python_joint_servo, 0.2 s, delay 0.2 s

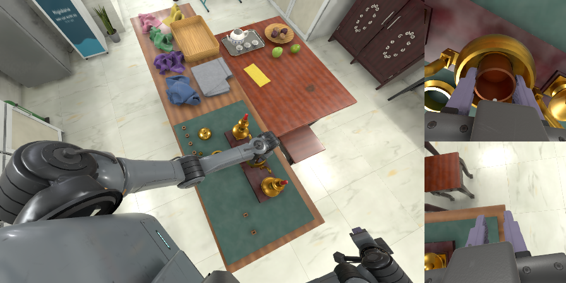R joints 1 -1 21 113 -6 -79 2, 509 -403 316, 54 -17 -82, -29 -96 0, 26. L joints 26 -11 -18 53 8 -81 8, 545 53 134, 0 0 -100, -9 -100 0, 54. Torso joints 670. Base. Camera 199 40 978, 25 26 -93, 72 -70 0
right.servo_j([0.011, -0.020, 0.368, 1.973, -0.113, -1.374, 0.041])
right.gripper.move(0.026)
left.servo_j([0.462, -0.191, -0.318, 0.917, 0.135, -1.410, 0.143])
left.gripper.move(0.054)
torso.move(0.670)
base.move(0.000, 0.000, 0.000)

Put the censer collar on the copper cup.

left.servo_j([0.456, -0.188, -0.323, 0.943, 0.138, -1.430, 0.142])
left.gripper.move(0.064)
